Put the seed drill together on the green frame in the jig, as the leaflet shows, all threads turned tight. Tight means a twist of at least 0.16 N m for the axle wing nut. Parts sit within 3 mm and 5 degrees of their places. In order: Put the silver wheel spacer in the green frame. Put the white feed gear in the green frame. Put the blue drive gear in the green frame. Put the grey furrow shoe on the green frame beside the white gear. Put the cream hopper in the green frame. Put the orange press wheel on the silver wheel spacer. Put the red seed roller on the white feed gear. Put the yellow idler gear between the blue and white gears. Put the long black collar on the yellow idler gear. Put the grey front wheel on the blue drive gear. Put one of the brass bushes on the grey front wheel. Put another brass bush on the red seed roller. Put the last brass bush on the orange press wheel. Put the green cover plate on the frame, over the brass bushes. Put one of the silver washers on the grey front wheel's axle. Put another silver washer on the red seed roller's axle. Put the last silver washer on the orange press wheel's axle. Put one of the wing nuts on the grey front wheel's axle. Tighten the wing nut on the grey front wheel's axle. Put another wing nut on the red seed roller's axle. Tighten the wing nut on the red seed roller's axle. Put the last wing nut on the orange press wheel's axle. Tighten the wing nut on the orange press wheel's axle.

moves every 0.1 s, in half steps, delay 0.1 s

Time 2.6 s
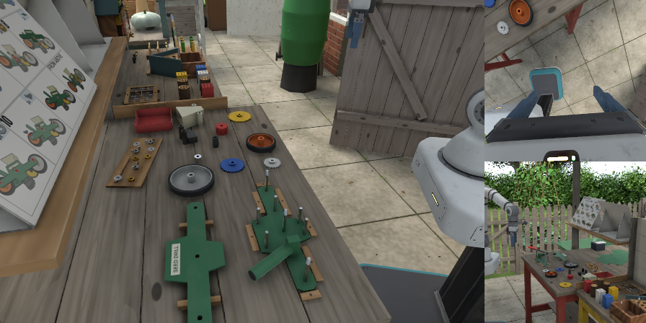C536 R587565507500600500518500598110e639478435

hold
B503500497
B509500491
B518500480
B527499467
R498502502 B535499456
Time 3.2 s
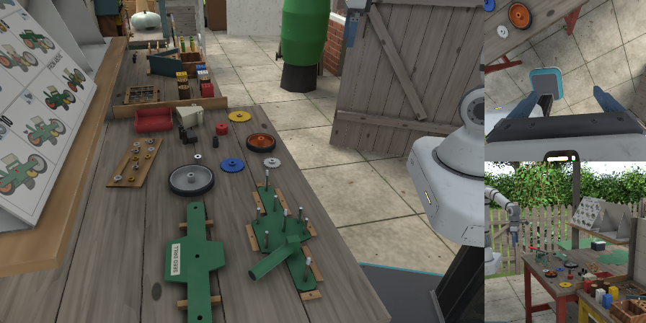C536 R584564509500600500519500598110e635478436

B542498447
B547497439
B549497434
R500500502 B548497432
B546495433
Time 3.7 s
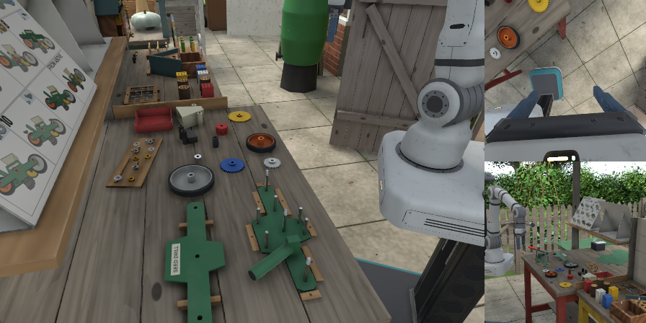C536 R576565526500600499533500594110e617478445

B542494438
B537494448
B529493462
R500500498 B521492479
B511491495
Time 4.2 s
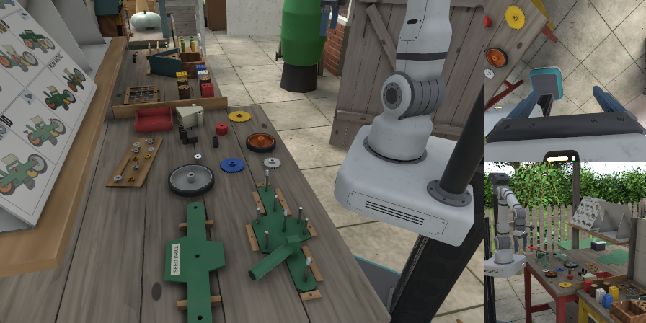C536 R577565542500600499550500586110e601478456

R499498496
hold
hold
hold
B500500500
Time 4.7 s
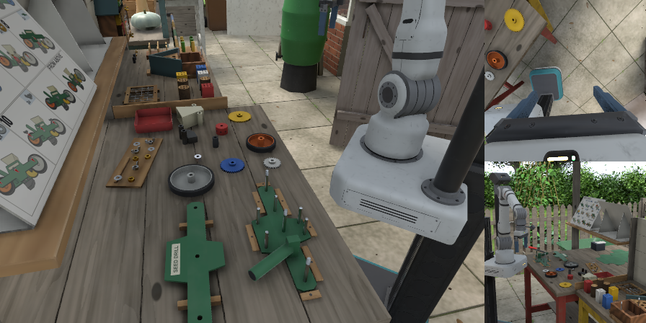C536 R576565543500600499551500586110e599478458

R500508500e500510500
R500524500e500526500
R500542500e500540500
R500552500e500544502
R500554500e498544502
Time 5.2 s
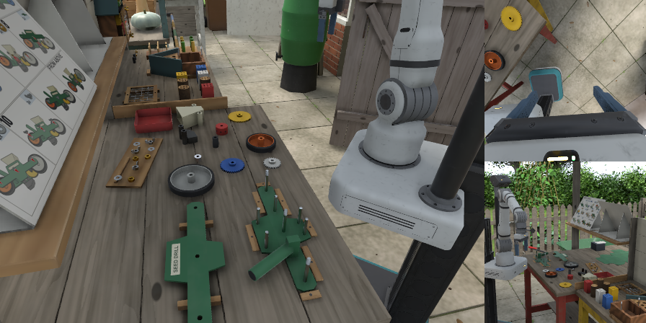C536 R576571543500600499551500586110e599483458

R500546500e500542500
R500540500e500542500
R500536500e502542498
R500530500e501542496
Re501526496
